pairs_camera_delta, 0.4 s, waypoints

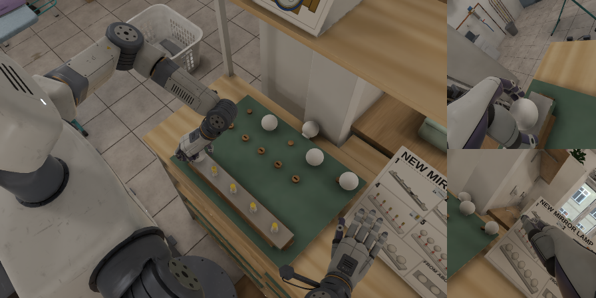R 305 244 855, 37 11 92, 45 -89 -8, 30, tips 55 104 75, 27 143 97, 4 153 102, -17 145 97, -40 123 85. L -85 15 1116, 11 52 85, 98 -18 -2, 72, tips 15 -3 124, 24 -90 125, 6 -90 125, -10 -40 63, -22 -40 56. Base. Camera 1022, -12 -51 -85

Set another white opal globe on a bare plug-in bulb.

R: position x=+0 y=+0 z=+0 thumb thumb_x=+0 thumb_y=+0 thumb_z=+0 index index_x=+0 index_y=-1 index_z=+1 middle middle_x=+0 middle_y=+0 middle_z=+0 ring ring_x=+0 ring_y=+0 ring_z=+0 little little_x=+0 little_y=+0 little_z=+0 | L: position x=+3 y=-21 z=-35 rotation rx=+0.5 ry=+0.2 rz=-4.6 grip=-1 thumb thumb_x=+0 thumb_y=+0 thumb_z=+0 index index_x=+0 index_y=+0 index_z=+0 middle middle_x=+0 middle_y=+0 middle_z=+0 ring ring_x=+0 ring_y=+0 ring_z=+3 little little_x=+0 little_y=+1 little_z=+3 | base forward=+0 left=+0 turn_left=+0.0
